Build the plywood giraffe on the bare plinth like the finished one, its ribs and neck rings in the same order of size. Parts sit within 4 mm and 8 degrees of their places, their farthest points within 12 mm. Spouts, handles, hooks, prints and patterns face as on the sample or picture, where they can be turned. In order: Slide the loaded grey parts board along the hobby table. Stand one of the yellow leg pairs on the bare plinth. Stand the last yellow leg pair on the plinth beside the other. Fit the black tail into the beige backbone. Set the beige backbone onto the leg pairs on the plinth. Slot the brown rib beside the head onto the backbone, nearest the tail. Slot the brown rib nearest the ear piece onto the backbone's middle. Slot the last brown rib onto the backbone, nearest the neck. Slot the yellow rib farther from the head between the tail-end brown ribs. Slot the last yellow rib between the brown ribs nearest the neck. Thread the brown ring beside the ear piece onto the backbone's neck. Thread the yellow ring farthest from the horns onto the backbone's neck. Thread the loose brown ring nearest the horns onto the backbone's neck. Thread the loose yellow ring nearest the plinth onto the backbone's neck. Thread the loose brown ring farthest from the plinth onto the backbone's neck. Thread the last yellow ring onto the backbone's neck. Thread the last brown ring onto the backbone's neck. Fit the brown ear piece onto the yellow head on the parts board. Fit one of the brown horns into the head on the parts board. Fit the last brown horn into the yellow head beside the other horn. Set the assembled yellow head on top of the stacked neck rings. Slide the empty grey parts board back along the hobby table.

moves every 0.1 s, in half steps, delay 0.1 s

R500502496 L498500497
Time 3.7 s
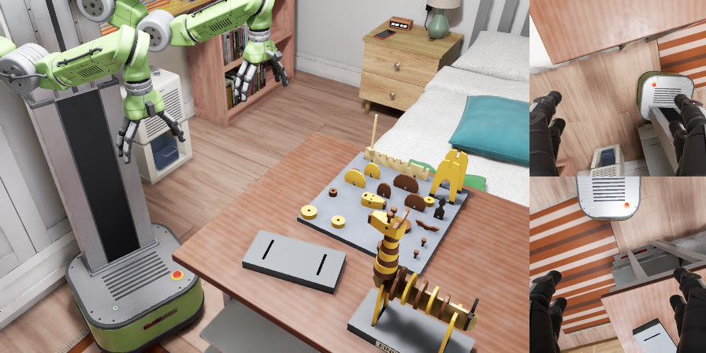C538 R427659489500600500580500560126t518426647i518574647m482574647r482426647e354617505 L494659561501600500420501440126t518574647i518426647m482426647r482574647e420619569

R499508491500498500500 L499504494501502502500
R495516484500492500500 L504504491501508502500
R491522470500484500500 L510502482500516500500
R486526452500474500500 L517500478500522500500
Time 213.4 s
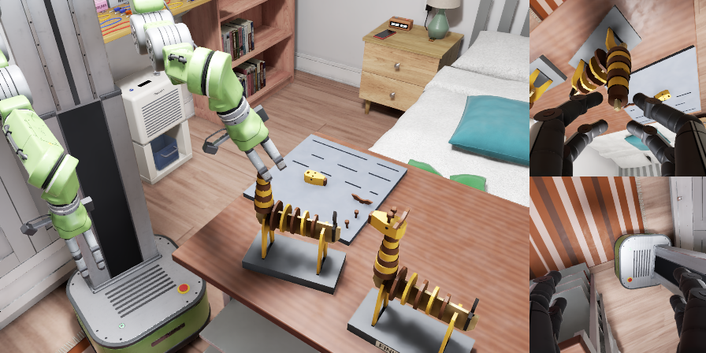C538 R391689433486597518439477576126t518426647i518574647m482574647r482426647e351618479 L499644446539591515461501592035t519525647i518474647m482479646r482521645e442604501

L502496495r500503501
L500482496m500498500
L500466496
L502452495501500502500t500499500m500501500r500499500
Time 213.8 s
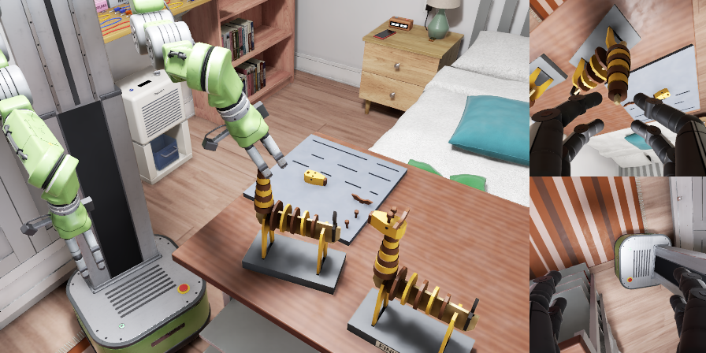C538 R391689433486597518439477576126t518426647i518574647m482574647r482426647e351618479 L499641446539591515461501592036t519526647i518474646m482475647r482525647e442603501

L512462505502506503500t500495500i500504500m500505500r500495500
L526486522504514507500
L540518539505520513500t500495500i500504500m500505500r500495500
L554540552507528517500t500495500i500504500m500505500r500495500
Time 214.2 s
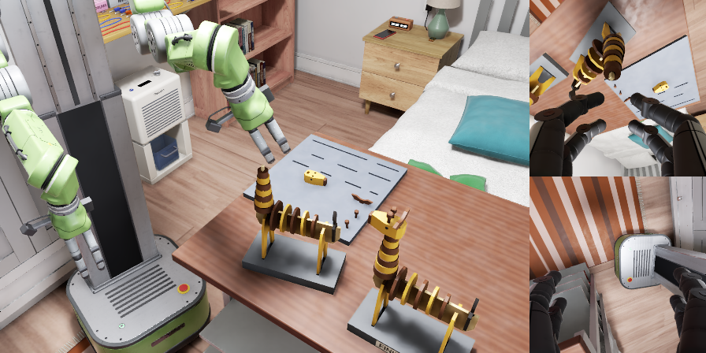C538 R390689433486597518439477576126t518426647i518574647m482574647r482426647e351618479 L503635450537592514468498595029t519521647i518477646m482479647r482521647e444599502

L560556558505532518500i500504500
L562564562505532518500i500504500
L559566561505534518500t500498499m500503499r500497499
L559566561505534518500t500499500i500502500m500501500r500499500
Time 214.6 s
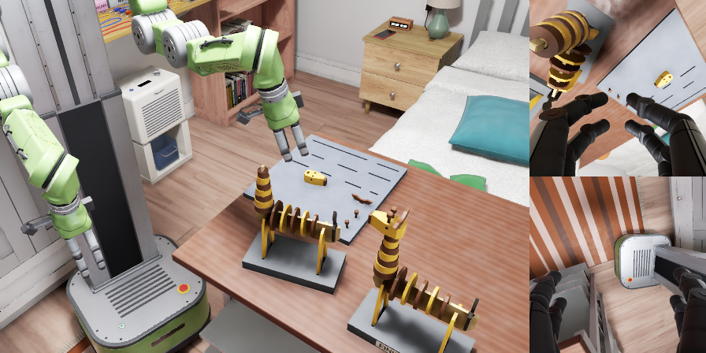C538 R391689433486597518439477576126t518426647i518574647m482574647r482426647e352618479 L515647464527596511491492599020t519517647i518481646m482483647r482517647e450606510

Re499498510 L559566561504534516500r500501500e539544549
L559566561502534515500t500501500r500501500
L559566561502534515500m500499500r500501500
L560566563500536516500
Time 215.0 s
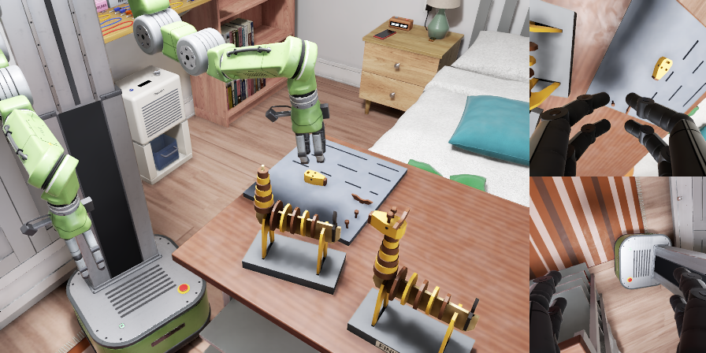C538 R391689433486597518439477576126t518426647i518574647m482574647r482426647e351618479 L527660477517598507517490598018t519517646i518483646m482484646r482517646e457613518

L560566563499536514500
L558566564498536513500
L556562560498534513500
L552558556497532511500
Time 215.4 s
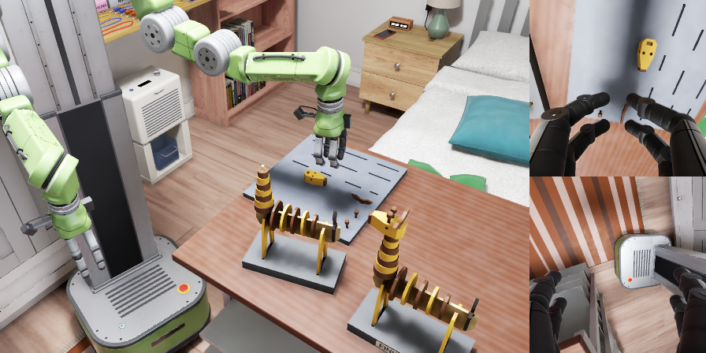C538 R391689433486597518439477576126t518426647i518574647m482574647r482426647e351618479 L540674491507600503543495590019t519517646i518483646m482483646r482517646e467617524

L542554543498526508500
L531550531498518505500
L519538517499510503500
L506528506
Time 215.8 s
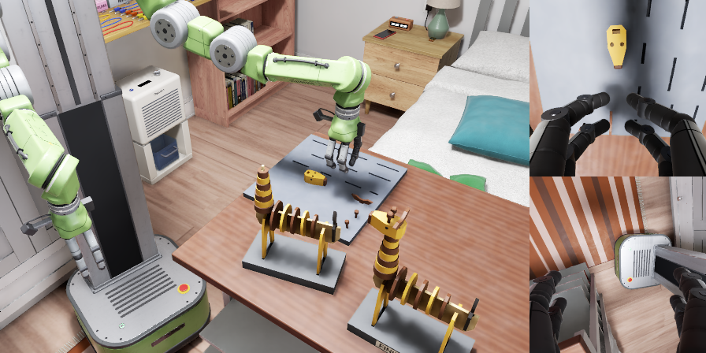C538 R391689433486597518439477576126t518426647i518574647m482574647r482426647e351618479 L548685501500600500558500582019t519517646i518483646m482483646r482517646e476616528

L499516498500502500500
hold
hold
hold
hold
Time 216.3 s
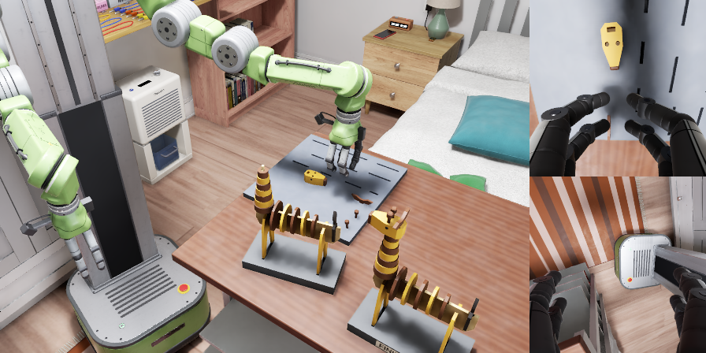C538 R391689433486597518439477576126t518426647i518574647m482574647r482426647e351618479 L549688501500600500559500581019t519517646i518483646m482483646r482517646e477617528

L499502498
L497502499
hold
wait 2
B504500500
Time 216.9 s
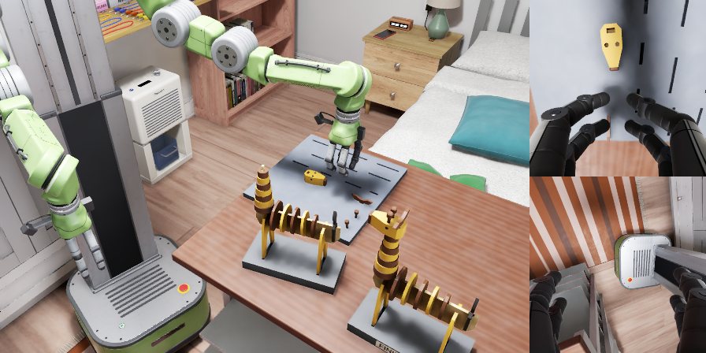C538 R391689433486597518439477576126t518426647i518574647m482574647r482426647e351618479 L548688501500600500559500581019t519517646i518483646m482483646r482517646e477617528

B515500500
L500502496 B528501501
B538501501
B539501500
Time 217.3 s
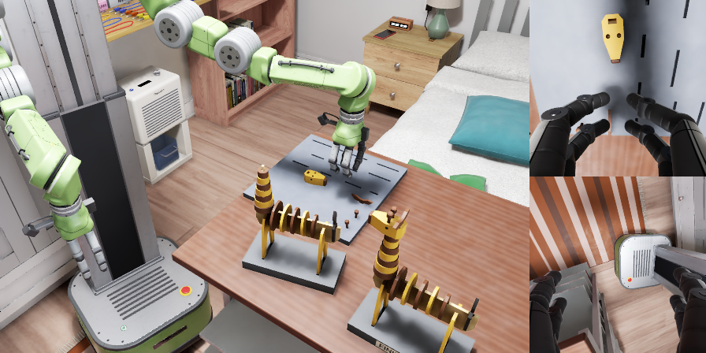C538 R394688430486598517439478576126t518426647i518574647m482574647r482426647e355618475 L552687498500600499559501581019t519517646i518483646m482483646r482517646e480617524

B531500499
L479488503 B517500499
L476484514
L476486518
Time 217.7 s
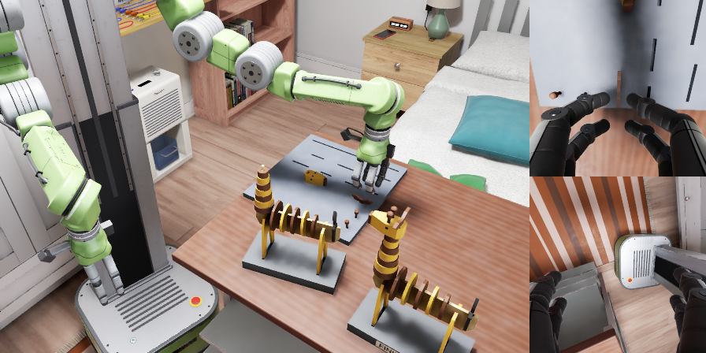C538 R405690416485597519439476575126t518426647i518574647m482574647r482426647e362618465 L563689484499600501559500581019t519517646i518483646m482483646r482517646e486619515

hold
hold
L501508490
hold
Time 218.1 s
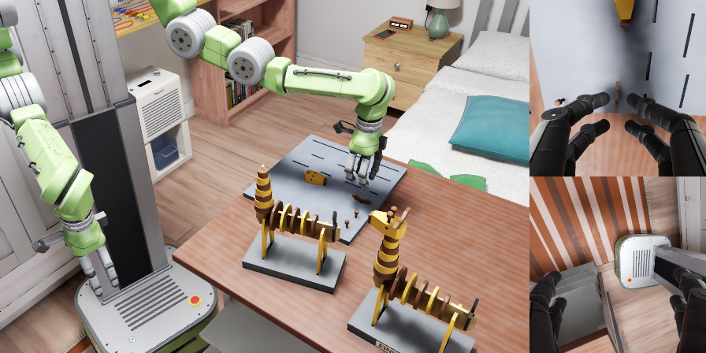C538 R402688421486598517438478576126t518426647i518574647m482574647r482426647e362618466 L559687488500600499559500581019t519517646i518483646m482483646r482517646e486619515

hold
hold
hold
hold
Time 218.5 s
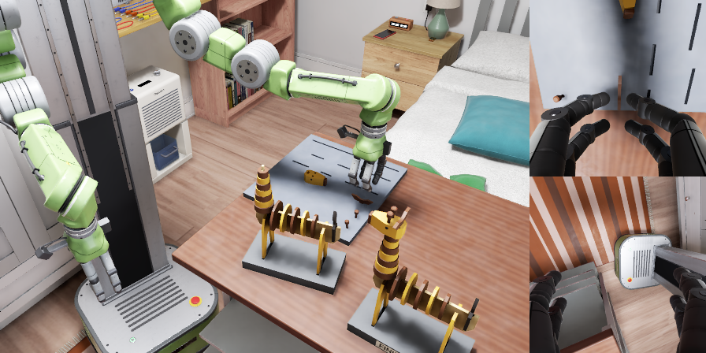C538 R403689418485597518439477576126t518426647i518574647m482574647r482426647e362618466 L561688486500600500559500581019t519517646i518483646m482483646r482517646e486619515

R497502502 L490506503
L493516499
L492526502
L491528505
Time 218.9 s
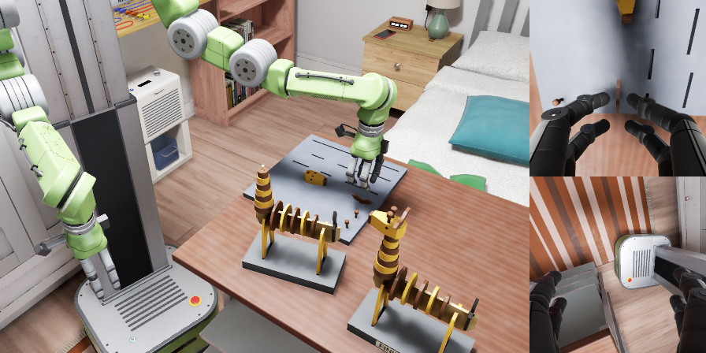C538 R403689419486597518439477576126t518426647i518574647m482574647r482426647e362618466 L560689487500600500559500581019t519517646i518483646m482483646r482517646e486619515

L490522508
L490512506499500498500
L490504503
hold
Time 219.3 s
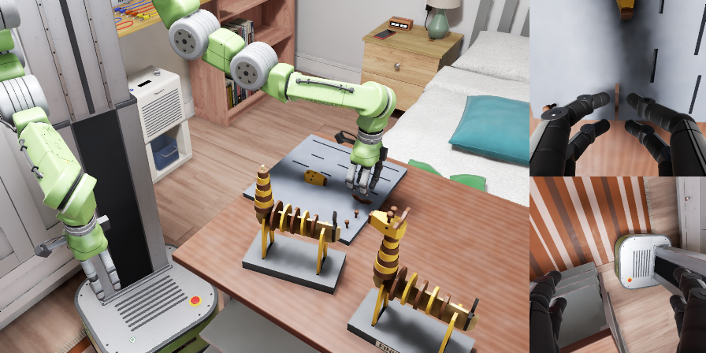C538 R403689419486597518439477576126t518426647i518574647m482574647r482426647e362618466 L560694488500600500559500581019t519517646i518483646m482483646r482517646e485621516

hold
R498502497
hold
hold
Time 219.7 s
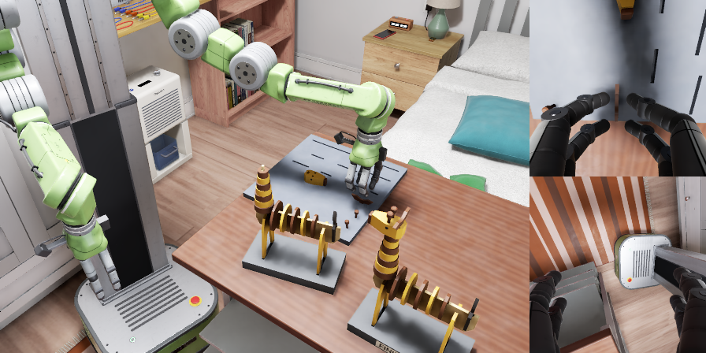C538 R403689419486597518439477576126t518426647i518574647m482574647r482426647e362618466 L560694488500600500559500581019t519517646i518483646m482483646r482517646e485621516

L490496503
L489496504
hold
hold
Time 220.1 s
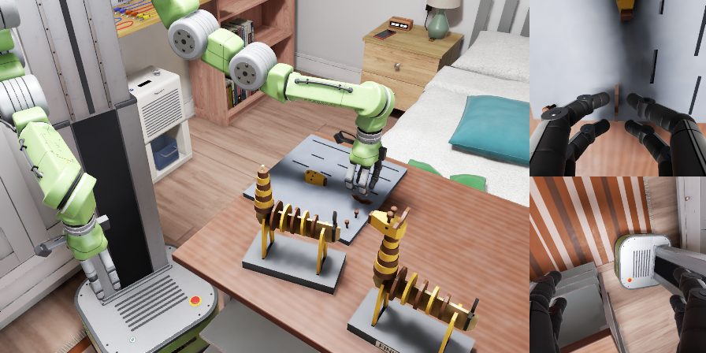C538 R403689419486597518439477576126t518426647i518574647m482574647r482426647e362618466 L560694488500600500559500581019t519517646i518483646m482483646r482517646e485622516

hold
L497502495
L500506491
L497516495
